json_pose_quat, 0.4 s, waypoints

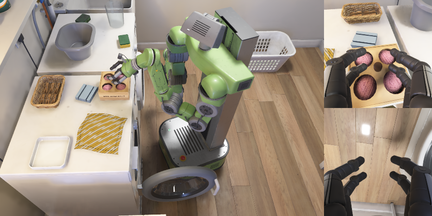R 10 -482 429, -1 -3 -100, 99 -17 0, 50, tips 18 -33 146, 18 33 147, -18 33 147, -18 -33 146. L 476 -130 963, 71 -40 -58, -49 -87 0, 46, tips 18 31 147, 18 -31 147, -18 -31 147, -18 31 147. Base. Camera 584 843 1914, -22 -57 -79, -93 36 0
{"right": {"position": [0.010, -0.482, 0.429], "rotation": [0.010, 0.765, 0.644, -0.012], "gripper": 0.050, "thumb": [0.018, -0.033, 0.146], "index": [0.018, 0.033, 0.147], "middle": [-0.018, 0.033, 0.147], "ring": [-0.018, -0.033, 0.146]}, "left": {"position": [0.476, -0.130, 0.963], "rotation": [0.117, 0.858, -0.227, 0.446], "gripper": 0.046, "thumb": [0.018, 0.031, 0.147], "index": [0.018, -0.031, 0.147], "middle": [-0.018, -0.031, 0.147], "ring": [-0.018, 0.031, 0.147]}, "base": [0.000, 0.000, 0.000]}

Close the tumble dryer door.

{"right": {"rotation": [0.010, 0.765, 0.644, -0.011], "gripper": 0.051, "thumb": [0.018, -0.034, 0.146], "ring": [-0.018, -0.034, 0.147]}, "left": {"position": [0.470, -0.127, 0.987], "rotation": [0.117, 0.858, -0.228, 0.446]}}
